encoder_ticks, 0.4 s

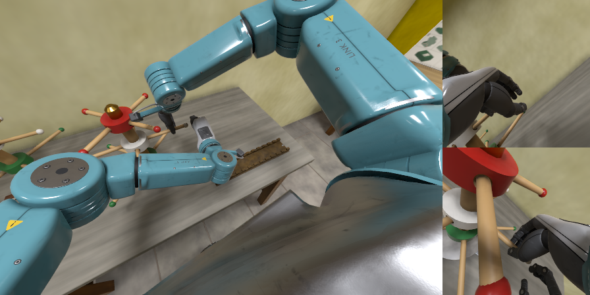R joints 116 23 -118 103 69 -63 91, 535 -85 213, -9 1 -100, 99 -6 -9, 8, tips 14 37 124, 21 59 125, 4 59 125. L joints 84 -19 -115 80 1 -96 111, 505 -170 189, 70 -3 -71, -71 8 -70, 20, tips 15 -29 124, 21 -64 126, 4 -65 125. Torso joints 301. Base. Head -32 53. Camera 134 -39 588, 51 -32 -80, -53 -85 0
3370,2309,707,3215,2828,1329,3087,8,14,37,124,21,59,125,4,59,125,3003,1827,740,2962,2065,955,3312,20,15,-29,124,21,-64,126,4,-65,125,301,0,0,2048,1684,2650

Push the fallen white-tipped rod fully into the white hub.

3369,2308,706,3214,2828,1330,3087,0,15,47,121,20,53,123,4,55,124,2972,1869,765,2990,2012,955,3285,20,15,-29,124,21,-64,125,4,-64,125,301,0,0,2048,1684,2650
